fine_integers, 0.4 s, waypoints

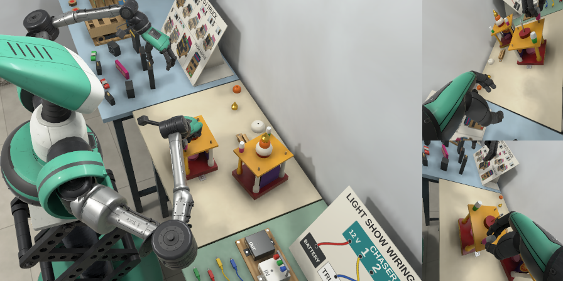R 394 -59 193, 1 1 -100, 64 77 2, 12, tips 15 33 124, 24 60 125, 6 59 125, -10 42 56, -22 42 51. L 437 302 222, 0 0 -100, -71 71 0, 54, tips 15 -12 124, 24 -81 126, 6 -81 125, -10 -40 66, -22 -39 60. Base. Camera 126 -907 1265, 25 59 -77, 92 -39 0
39445,-5872,19254,10729,29444,255,1153,1517,3309,12418,2363,6020,12505,598,5904,12508,-1000,4190,5610,-2193,4195,5086,43657,30179,22208,-12040,28971,21,5406,1502,-1225,12415,2364,-8148,12572,582,-8112,12544,-988,-3989,6594,-2154,-3934,5979,0,0,0

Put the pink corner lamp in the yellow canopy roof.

39474,-5849,18484,10720,29451,254,0,1517,4309,12118,2259,5512,12397,585,5436,12313,-1000,4290,5610,-2157,4197,5071,43670,30181,22226,-12041,28971,24,5405,1512,-1147,12415,2360,-8154,12571,579,-8032,12544,-991,-3981,6588,-2127,-3895,5945,-14,13,1
